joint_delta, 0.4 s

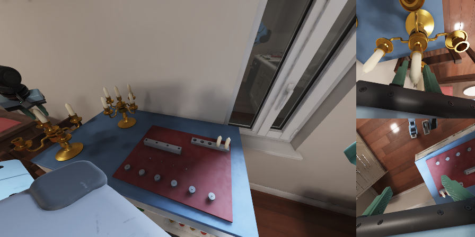R joints 140 34 -67 109 128 -116 89, 335 -147 480, 0 0 -100, 0 100 0, 110. L joints 77 112 -61 74 90 -74 39, 237 836 269, 10 32 -94, -95 31 1, 33. Torso joints 446. Base. Head 30 36. Camera 167 44 584, 70 40 -59, 50 -87 0

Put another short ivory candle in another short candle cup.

R499501500500499500499500 L509494555487478440489500 B500500500
